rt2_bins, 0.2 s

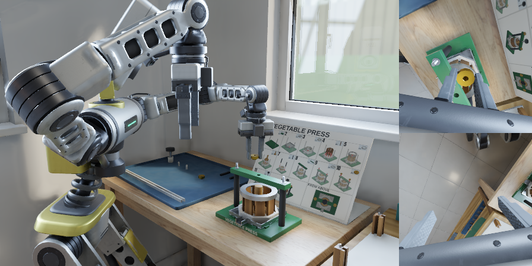R 330 -301 404, 0 0 -100, 0 100 0, 110. L 484 167 206, -1 1 -100, 98 21 -1, 29. Base. Camera 421 -934 535, -11 97 -22, 99 11 -2

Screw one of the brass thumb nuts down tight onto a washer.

0 128 128 128 128 128 128 0 147 96 135 128 127 149 255 128 128 128
